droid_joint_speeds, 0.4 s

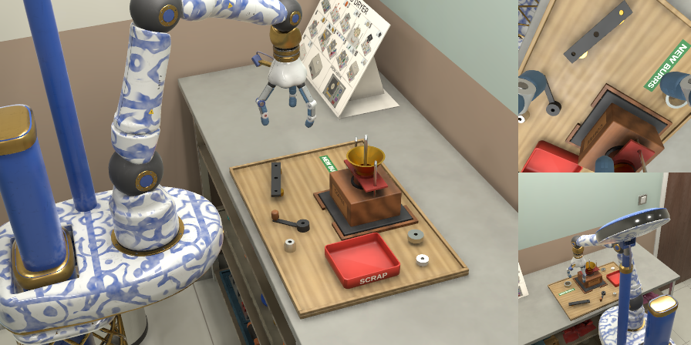R joints -14 10 7 105 -1 64 18, 439 143 224, 0 1 -100, 100 6 0, 98, tips 0 -59 147, 49 28 147, -49 28 147. Torso joints 575. Base. Camera -11 -1308 1115, 20 80 -57, 96 -28 -6

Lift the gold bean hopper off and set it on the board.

[0.27, 0.11, -0.05, -0.66, 0.01, 0.56, -1.02, 0.31, 0.000, 0.002, 0.000, 0.000, 0.000, 0.000, 0.000, 0.000, 0.000, 0.000, 0.000, 0.000, 0.000]
